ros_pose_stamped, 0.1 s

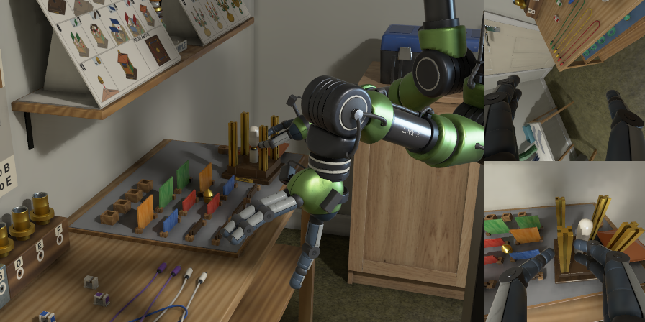R 372 -446 129, 75 -46 -47, -48 -87 8, 28, tips 0 -23 146, 12 22 146, -12 22 147. L 461 419 272, 65 29 -71, -65 -29 -71, 126, tips 0 75 145, 12 -74 147, -12 -74 147. Base. Camera 558 1346 790, -6 -93 -37, -100 7 0
right_pose: {position: {x: 0.3718, y: -0.4460, z: 0.1287}, orientation: {x: 0.835, y: -0.192, z: 0.489, w: 0.163}}
right_gripper: {position: 0.0282}
right_thumb: {thumb_x: 0.0000, thumb_y: -0.0231, thumb_z: 0.1458}
right_index: {index_x: 0.0115, index_y: 0.0222, index_z: 0.1464}
right_middle: {middle_x: -0.0115, middle_y: 0.0223, middle_z: 0.1466}
left_pose: {position: {x: 0.4609, y: 0.4188, z: 0.2721}, orientation: {x: -0.775, y: 0.503, z: -0.208, w: 0.320}}
left_gripper: {position: 0.1261}
left_thumb: {thumb_x: 0.0000, thumb_y: 0.0752, thumb_z: 0.1454}
left_index: {index_x: 0.0115, index_y: -0.0741, index_z: 0.1465}
left_middle: {middle_x: -0.0115, middle_y: -0.0741, middle_z: 0.1465}
base: {forward: 0.0000, left: 0.0000, turn_left: 0.000}

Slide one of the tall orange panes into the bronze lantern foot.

right_pose: {position: {x: 0.3574, y: -0.4316, z: 0.1471}, orientation: {x: 0.846, y: -0.164, z: 0.485, w: 0.149}}
right_gripper: {position: 0.0190}
right_thumb: {thumb_x: 0.0000, thumb_y: -0.0186, thumb_z: 0.1458}
right_index: {index_x: 0.0115, index_y: 0.0173, index_z: 0.1464}
right_middle: {middle_x: -0.0115, middle_y: 0.0175, middle_z: 0.1466}
left_pose: {position: {x: 0.4607, y: 0.4191, z: 0.2720}, orientation: {x: -0.775, y: 0.503, z: -0.208, w: 0.320}}
base: {forward: 0.0000, left: 0.0001, turn_left: 0.000}
